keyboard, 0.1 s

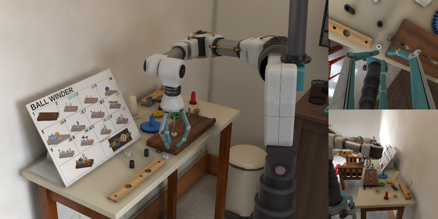R 34 814 1429, 0 100 0, 62 0 78, 30, tips 0 -21 200, 18 11 200, -19 11 200. Base. Camera 869, 0 43 90, 100 -1 0

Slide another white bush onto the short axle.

> a3 f6 s2 q1
